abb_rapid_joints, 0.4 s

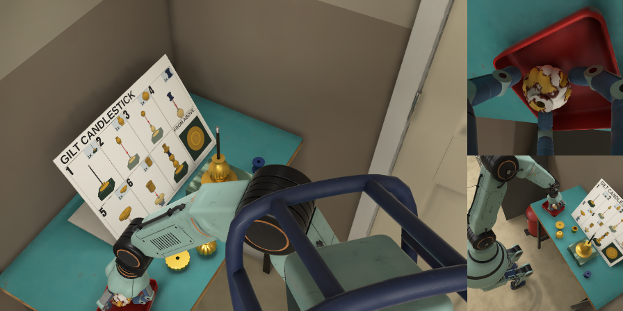R joints -7 13 115 4 24 -133, 476 71 35, 29 9 -95, -69 71 -14, 56, tips 0 -36 146, 31 18 146, -32 19 147. Torso joints 139. Base. Camera 1 430 1144, 30 -57 -76, -89 -47 0
MoveAbsJ [-6.8,12.6,114.8,4.3,23.9,-132.7], vmax, fine, tool0;
g_MoveTo 56.4;
Set_thumb [0.0,-36.4,146.5];
Set_index [30.6,18.0,146.2];
Set_middle [-31.7,18.5,146.5];
Set_torso [138.5];
Set_base [0.0,0.0,0.0];

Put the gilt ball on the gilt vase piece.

MoveAbsJ [-5.6,3.6,116.0,3.1,31.6,-130.7], vmax, fine, tool0;
g_MoveTo 62.6;
Set_thumb [0.0,-39.4,146.5];
Set_index [34.1,20.0,146.2];
Set_middle [-34.7,19.5,146.5];
Set_base [0.1,0.0,0.0];
